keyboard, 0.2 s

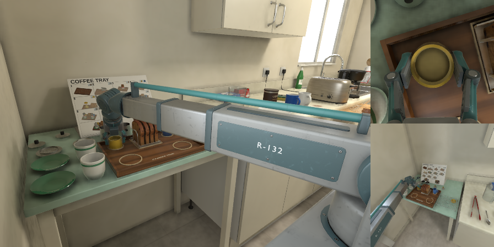R -293 360 810, -17 87 47, 94 0 34, 54. Base. Camera 398, 0 33 95, 100 -1 0

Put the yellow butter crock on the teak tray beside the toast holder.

> f1 z13
